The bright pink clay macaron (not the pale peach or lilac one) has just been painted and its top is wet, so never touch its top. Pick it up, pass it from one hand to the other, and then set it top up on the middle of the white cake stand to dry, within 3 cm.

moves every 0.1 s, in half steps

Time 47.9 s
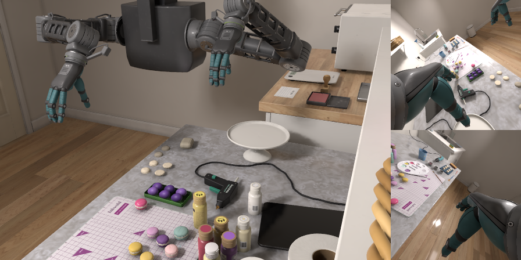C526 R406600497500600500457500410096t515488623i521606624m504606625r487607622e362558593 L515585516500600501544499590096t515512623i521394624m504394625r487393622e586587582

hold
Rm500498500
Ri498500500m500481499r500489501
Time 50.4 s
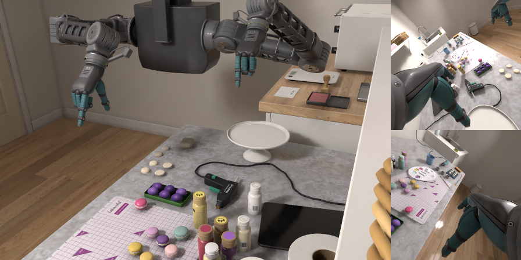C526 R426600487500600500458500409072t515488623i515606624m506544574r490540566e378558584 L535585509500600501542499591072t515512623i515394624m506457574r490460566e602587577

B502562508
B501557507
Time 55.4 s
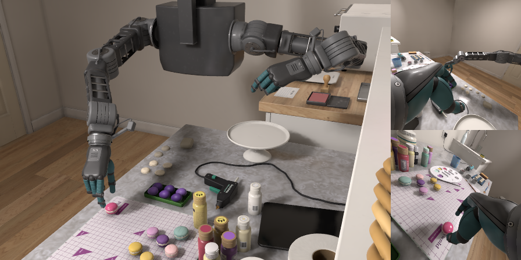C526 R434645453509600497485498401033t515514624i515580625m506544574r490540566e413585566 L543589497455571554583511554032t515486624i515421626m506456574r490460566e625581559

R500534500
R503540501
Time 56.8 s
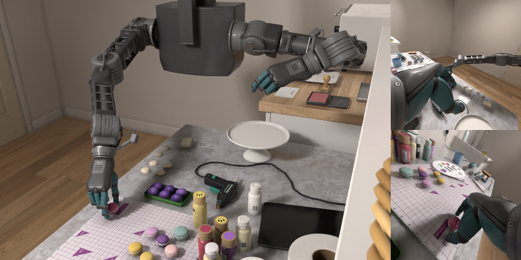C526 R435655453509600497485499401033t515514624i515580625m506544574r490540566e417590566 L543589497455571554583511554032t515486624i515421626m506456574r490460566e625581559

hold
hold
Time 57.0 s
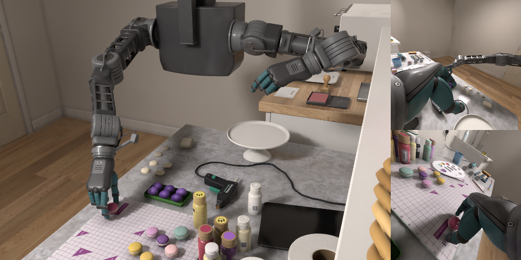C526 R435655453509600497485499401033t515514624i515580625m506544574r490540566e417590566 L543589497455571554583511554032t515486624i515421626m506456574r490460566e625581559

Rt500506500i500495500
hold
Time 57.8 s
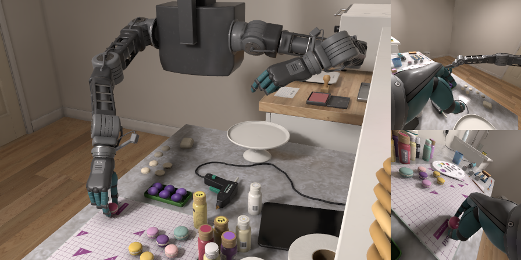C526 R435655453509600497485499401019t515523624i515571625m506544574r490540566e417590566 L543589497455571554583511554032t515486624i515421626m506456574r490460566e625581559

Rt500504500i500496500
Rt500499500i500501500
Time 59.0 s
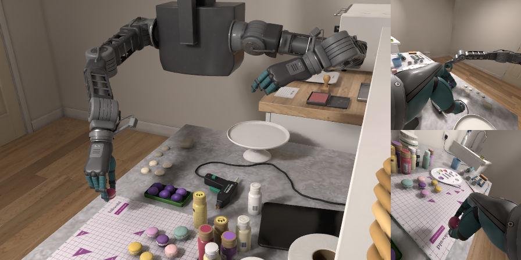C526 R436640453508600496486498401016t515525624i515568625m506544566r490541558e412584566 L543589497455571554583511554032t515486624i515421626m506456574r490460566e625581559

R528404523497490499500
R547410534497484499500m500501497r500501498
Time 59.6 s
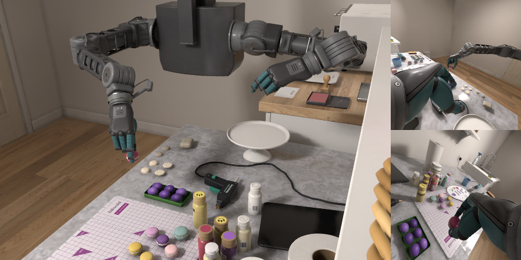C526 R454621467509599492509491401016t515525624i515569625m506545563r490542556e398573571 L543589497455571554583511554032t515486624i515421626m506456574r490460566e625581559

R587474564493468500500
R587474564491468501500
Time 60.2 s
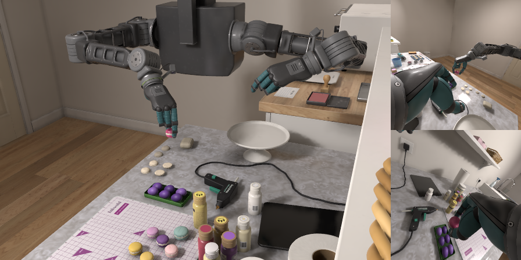C526 R477614485511599487538484409016t515525624i515569625m506545563r490542556e394571574 L543589497455571554583511554032t515486624i515421626m506456574r490460566e625581559

R587474564493466500500
R587474564493468500500
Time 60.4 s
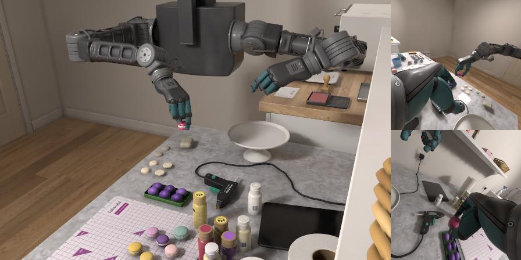C526 R488610493513598485551481416016t515525624i515569625m506545563r490542556e394571574 L543589497455571554583511554032t515486624i515421626m506456574r490460566e625581559

R586474562491468501500 L496502505
R584474563491468501500 L491506515
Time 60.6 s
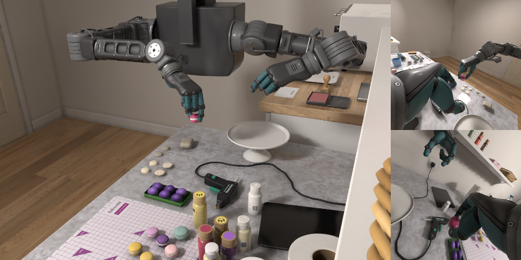C526 R496608499514598483560478423016t515525624i515569625m506545563r490542556e396570573 L543589498456571554583511554032t515486624i515421626m506456574r490460566e625581560

R585476565491468501500 L482512528
R585476565493468500500 L474516537e505520520
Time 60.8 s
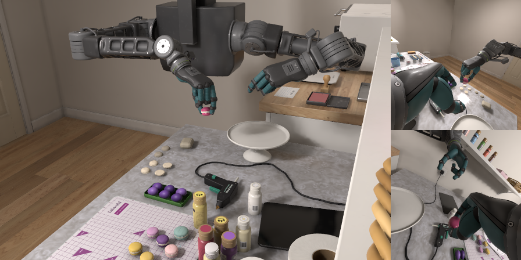C526 R505605506516597482568476430016t515525624i515569625m506545563r490542556e398569572 L541591501455571554583511554032t515486624i515421626m506456574r490460566e625583561

R583476562493468500500 L471520541e506518522
R578476558493470500500 L472520543
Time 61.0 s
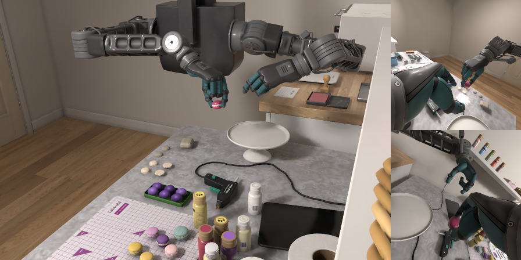C526 R513603512518597481575475439016t515525624i515569625m506545563r490542556e401568570 L538593505456571554583511554032t515486624i515421626m506456574r490460566e626585563

R569480551493474500500 L476518538
R557482542493480500500 L479512531
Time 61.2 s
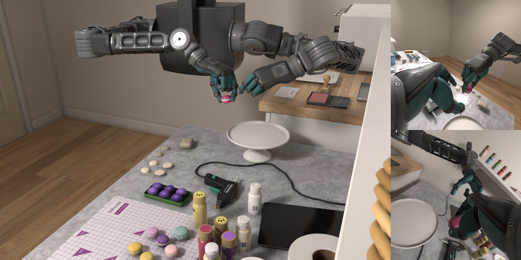C526 R520601517519596480580473446016t515525624i515569625m506545563r490542556e404567569 L535594509455571554583511554032t515486624i515421626m506456574r490460566e626587565

R543486532496484500500 L483512522
R534490524497486499500 L485510518
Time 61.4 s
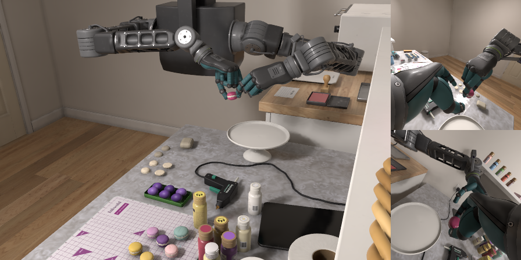C526 R524600520520596480583473451016t515525624i515569625m506545563r490542556e406566568 L534595511456572554583511554032t515486624i515421626m506456574r490460566e626588566

R521494515 L490506514
R510498508499496498500
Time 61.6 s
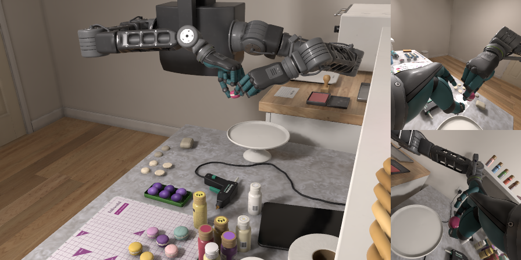C526 R526599522521596480584472453016t515525624i515569625m506545563r490542556e408566567 L533596512455571554583511554032t515486624i515421626m506456574r490460566e626589567

hold
hold
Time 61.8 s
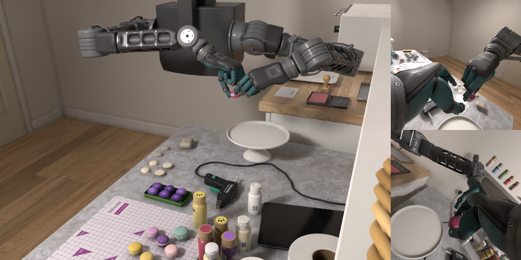C526 R526599522521596480584472454016t515525624i515569625m506545563r490542556e408566567 L533596512455571554583511554032t515486624i515421626m506456574r490460566e626589567

hold
hold
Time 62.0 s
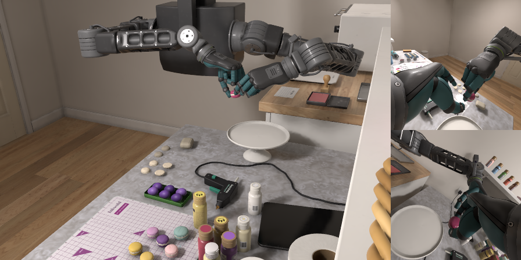C526 R526599522521596480584472454016t515525624i515569625m506545563r490542556e408566567 L533596512455571554583511554032t515486624i515421626m506456574r490460566e626589567

L495508510503496501500
Rt502510498r500501500 L488514519504492502500
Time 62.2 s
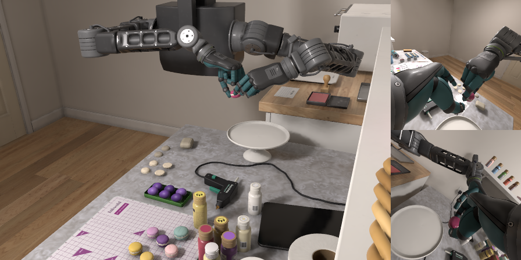C526 R526599522521596480584471454016t515525624i515569625m506545563r490542556e408566567 L532597513454571554583511555032t515486624i515421626m506456574r490460566e626590567

L482520525507490503500
L482516525504492502500
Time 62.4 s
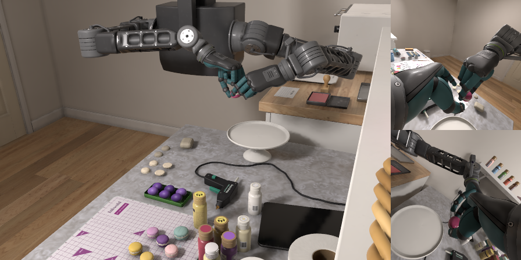C526 R526599522521596480584472454016t516525624i515569625m506545563r490543556e408566567 L530599516452569554580511558032t515486624i515421626m506456574r490460566e627592570

L483514522
L485508518
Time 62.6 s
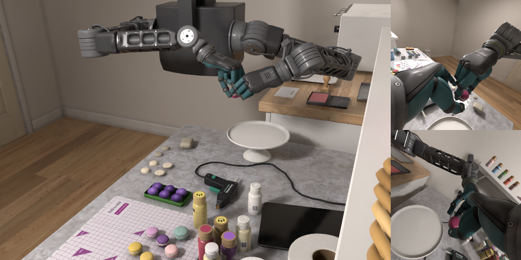C526 R526599522521596480584472454016t516525624i515569625m506545563r490543556e408566567 L528600518451569553580511559032t515486624i515421626m506456574r490460566e627594572

L488508515
L491506512
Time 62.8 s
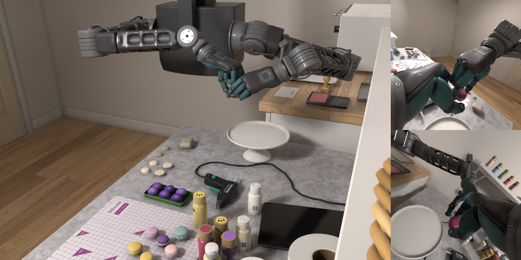C526 R526599522521596480584472454016t516525624i515569625m506545563r490543556e408566567 L527600519451569553580511559032t515486624i515421626m506456574r490460566e627595572

L495504508
hold
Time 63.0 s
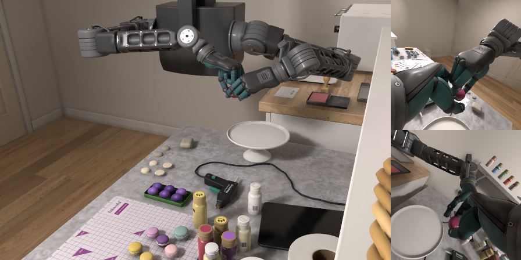C526 R526599522521596480584472454016t516525624i515569625m506545563r490543556e408566567 L527601520451569553580511559032t515486624i515421626m506456574r490460566e627595573

hold
Lt500494500i500505499
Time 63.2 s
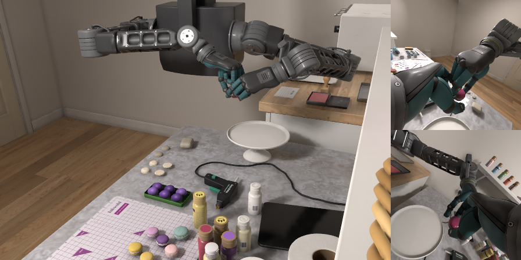C526 R526599522521596480584472454016t516525624i515569625m506545563r490543556e408566567 L527601520451569553580511559032t515486624i515421626m506456574r490460566e627595573

hold
Li500505500
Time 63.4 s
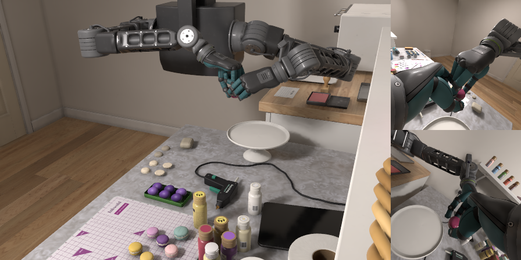C526 R526599522521596480584472454016t516525624i515569625m506545563r490543556e408566567 L527601520451569553580511559025t515481624i515425625m506456574r490460566e627595573

Lt500496500i500504500
Lt500497500i500504500
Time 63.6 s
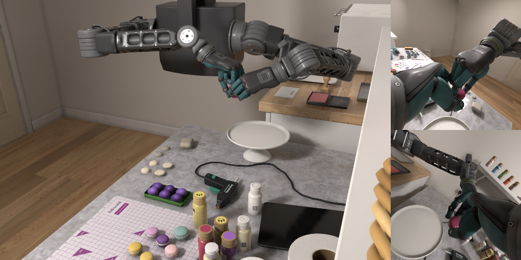C526 R526599522521596480584472454016t516525624i515569625m506545563r490543556e408566567 L527601520451569553580511559023t515480624i515427625m506456574r490460566e627595573

Lt500497500i500504500
Lt500501500i500504500
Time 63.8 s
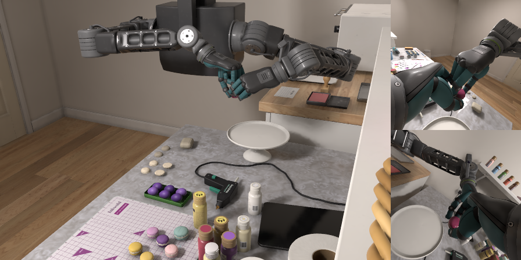C526 R526599522521596480584472454017t516525624i515569625m506545563r490543556e408566567 L527601520451569553580511559021t515479624i515429625m506456574r490460566e627595573

Li500504500
Li500504500
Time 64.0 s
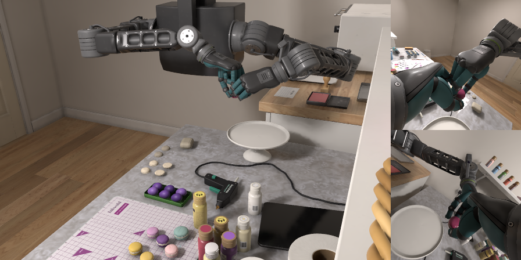C526 R526599522521596480584472454016t516525624i515569625m506545563r490543556e408566567 L527601520451569553580511559021t515480624i515432625m506456574r490460566e627595573

Li499504500
Li500504500
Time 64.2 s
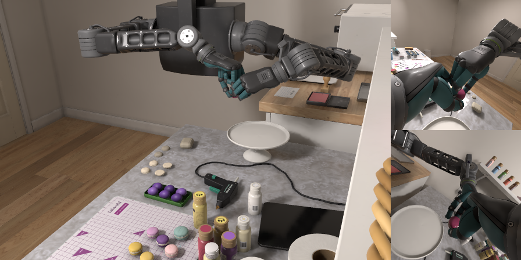C526 R526599522521596480584472454017t516525624i515569625m506545563r490543556e408566567 L527601520451569553580511559020t515480624i515433625m506456574r490460566e627595573

Rt499510498 Lt500498500i500501500
Lt501494499i501505498m500500499r500500499
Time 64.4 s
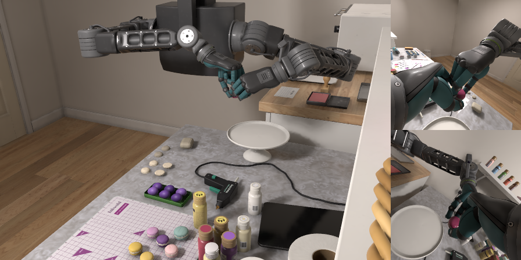C526 R526599522521596480584472454017t516525624i515569625m506545563r490543556e408566567 L527601520451569553580511559020t515480624i515433626m506456574r490460566e627595573

Lt501489498i501509497m500500497r500500497
Lt501488498i501511497
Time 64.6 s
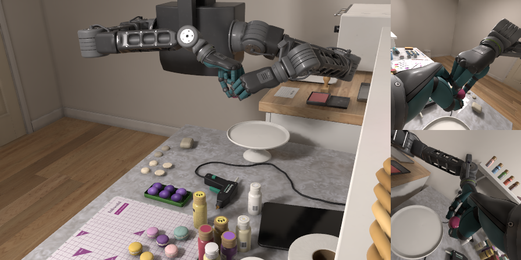C526 R526599522521596480584471454016t515525624i515569625m506545563r490543556e408566567 L527601520451569553580511559018t515478624i515434625m506456573r490460565e627595573

Lm500500497r500500497
Lm500500497r500500497
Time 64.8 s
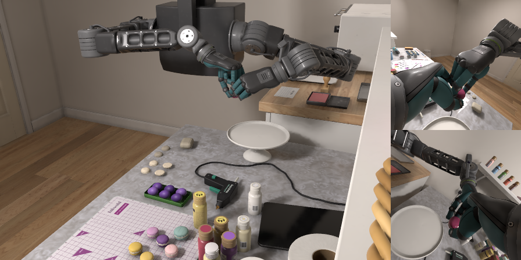C526 R526599522521596480584472454017t515525624i515569625m506545563r490543556e408566567 L527601520451569553580511559017t515478624i515434625m506456570r490460562e627595573

Lm500500497
Lm500500497r500500497
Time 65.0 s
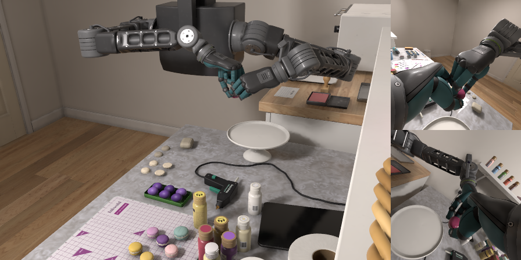C526 R526599522521596480584472454017t515525624i515569625m506545563r490543556e408566567 L527601520451569553580511559017t515477624i515434625m506456568r490460560e627595573

hold
Rt501505499i501495499 Lm500500497r500499497
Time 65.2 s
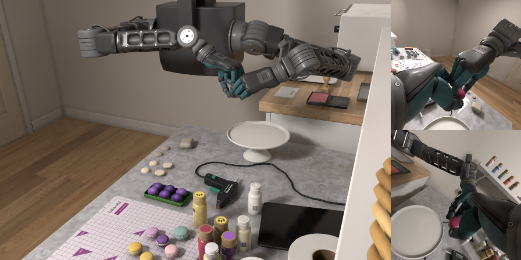C526 R526599522521596480584472454017t515525624i515569625m506545563r490543556e408566567 L527601520451569553580511559017t515477624i515434625m506456567r490460559e627595573

Rt500499500i500499500
Rt500498500i500502500 Lm500500497r500499498
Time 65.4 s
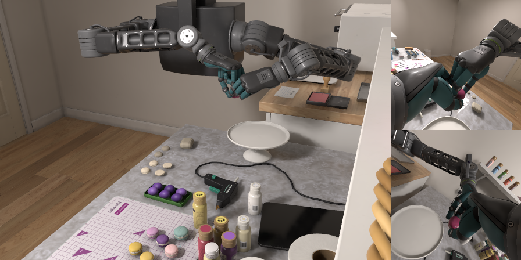C526 R526599522521596480584472454018t515524624i515569625m506545563r490543556e408566567 L527601520451569553580511559017t515477624i515434625m506456565r490459557e627595573

Rt500496500i500504500
Rt500492500i500508500m500499503r500499502
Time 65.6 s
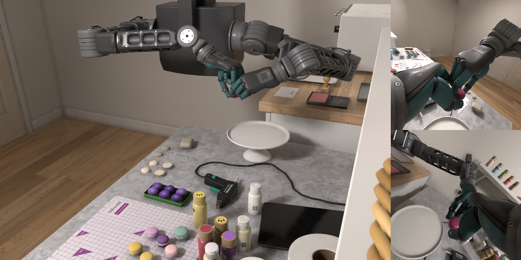C526 R526599522521596480584472454022t515522624i515572625m506545563r490543556e408566567 L527601520451569553580511559017t515478624i515434625m506456564r490458556e627595573

Rt500493500m500499507r500498506 Lt500490498m500499499r500498499
Rt500496500i500504500m500498507r500497507
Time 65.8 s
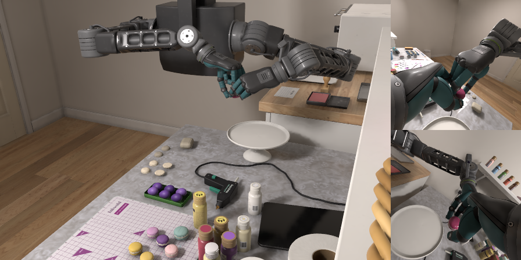C526 R526599522521596480584472454029t515517624i515577625m506544568r490541560e408566567 L527601520451569553580511559018t515478624i515434625m506456563r490457556e627595573

Rm500500506r500499506
R499496503m500500505r500500504
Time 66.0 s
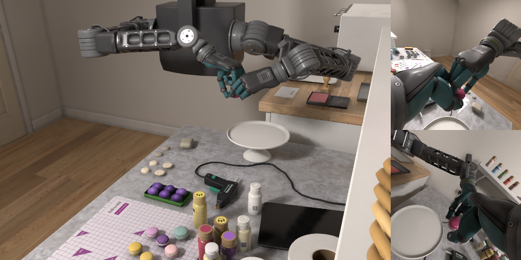C526 R526599522521596480584472454029t515516624i515577625m506543571r490540564e408566567 L527601520451569553580511559018t514477624i515434625m506455563r490456556e627595573

R499488506
R495478510
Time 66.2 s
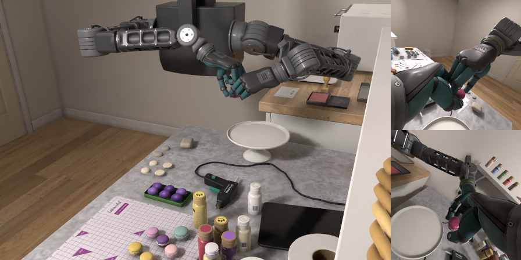C526 R526598522521596480584471454029t515516624i515577625m506543573r490541565e407566567 L527601520451569553580511559018t514477624i515434625m506455563r490456556e627595573

R492470514
R483460522501500502500
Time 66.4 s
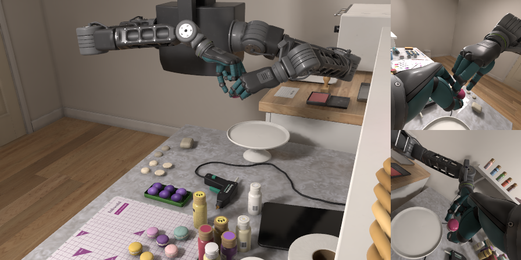C526 R525595524521596480584472454029t515516624i515577625m506543574r490541565e406564568 L527601520451569553580511559018t514477624i515434625m506455563r490456556e627595573

R469450533r500499501
R451456542 L506506501503502501500
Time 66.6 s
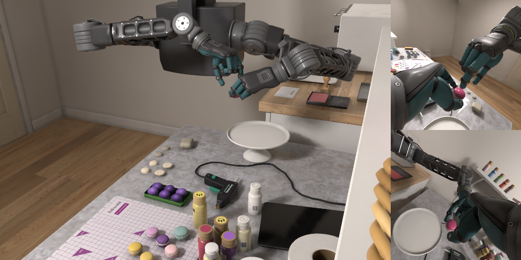C526 R521589528521596480584472454029t515516624i515577625m506543574r490540566e404561569 L527601520451569553580511559018t514477624i515434625m506455563r490456556e627595573

R436476549 L515516505507504503500
R434496545 L530530507510508505500e500514519
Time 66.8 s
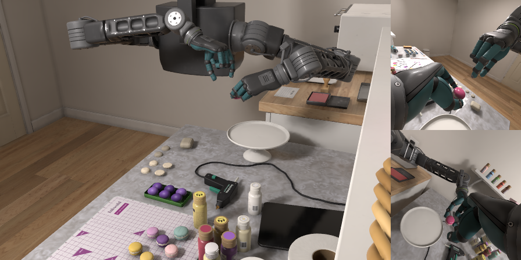C526 R514588533521596480584472453029t515516624i515577625m506543574r490540566e397560573 L529602521451567556581510558018t514477624i515434625m506455563r490456556e627596574

R442504539 L545542512514514508500e500516523
R461504524 L558554514517518508500e501514525
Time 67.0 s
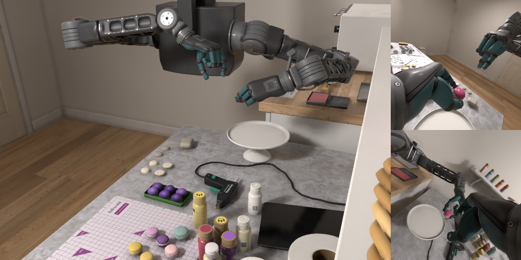C526 R509588536521596480584472453029t515516624i515577625m506543574r490540566e391561577 L534607522452562562583510554018t514477624i515434625m506455563r490456556e627598576

R481502512 L566564516520520509500
L564568517519520507500
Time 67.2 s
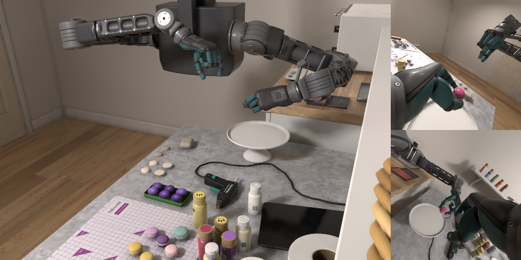C526 R507588537521596480584472454029t515516624i515577625m506543574r490540566e389561578 L540613525455556569586509549018t514477624i515434625m506455563r490456556e627599579

R500500500 L556566515518516506500
L541558510513512506500
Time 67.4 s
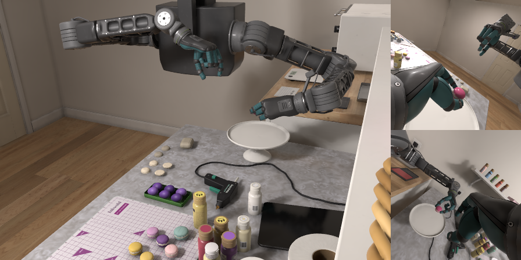C526 R507588537521596480584472453029t515516624i515577625m506543574r490540566e389561578 L546620526457551574589509546018t514477624i515434625m506455563r490456556e626601580

L528552506509508504500
L514544503506506501500
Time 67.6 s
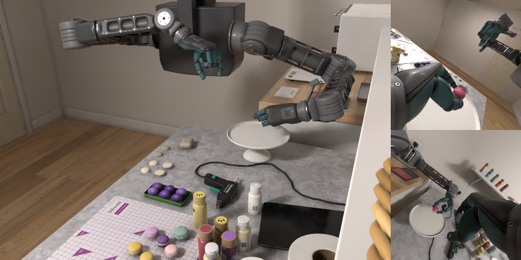C526 R507588537521596480584472453029t515516624i515577625m506543574r490540566e389561578 L548624527458548577590509544018t514477624i515434625m506455563r490456556e626602581

L506536501e501496494
L502524499e502494496
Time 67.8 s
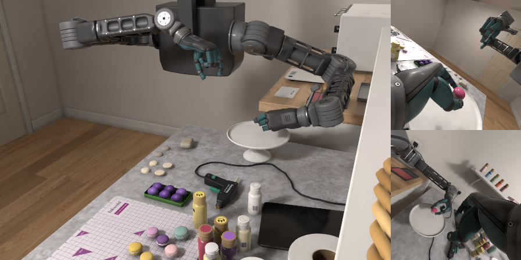C526 R507588537521596480584472453029t515516624i515577625m506543574r490540566e389561578 L549628527459548578590509543018t514477624i515434625m506455563r490456556e626602580

L500512500
hold
